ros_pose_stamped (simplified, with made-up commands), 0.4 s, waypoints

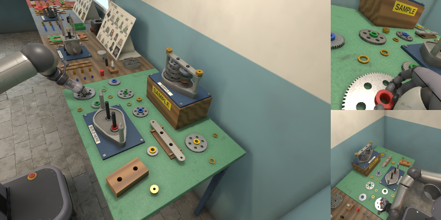R 472 135 5, 39 24 -89, 51 -86 -1, 13, tips 15 22 90, 14 58 90, 5 37 60, -8 34 53. Base. Camera 343 -725 636, 46 59 -67, 83 -54 10
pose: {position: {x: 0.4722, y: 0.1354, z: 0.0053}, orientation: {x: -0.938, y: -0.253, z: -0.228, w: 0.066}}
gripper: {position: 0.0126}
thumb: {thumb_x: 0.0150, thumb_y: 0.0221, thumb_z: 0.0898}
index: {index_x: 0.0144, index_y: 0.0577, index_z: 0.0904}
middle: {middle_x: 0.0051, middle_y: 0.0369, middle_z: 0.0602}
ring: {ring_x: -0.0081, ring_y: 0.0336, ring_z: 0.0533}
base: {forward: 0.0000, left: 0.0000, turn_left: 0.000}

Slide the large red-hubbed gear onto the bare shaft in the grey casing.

pose: {position: {x: 0.4730, y: 0.1348, z: 0.0350}, orientation: {x: -0.938, y: -0.253, z: -0.227, w: 0.066}}
gripper: {position: 0.0000}
thumb: {thumb_x: 0.0151, thumb_y: 0.0335, thumb_z: 0.0854}
index: {index_x: 0.0162, index_y: 0.0458, index_z: 0.0860}
middle: {middle_x: 0.0051, middle_y: 0.0369, middle_z: 0.0557}
ring: {ring_x: -0.0082, ring_y: 0.0336, ring_z: 0.0513}
base: {forward: -0.0003, left: 0.0002, turn_left: 0.000}
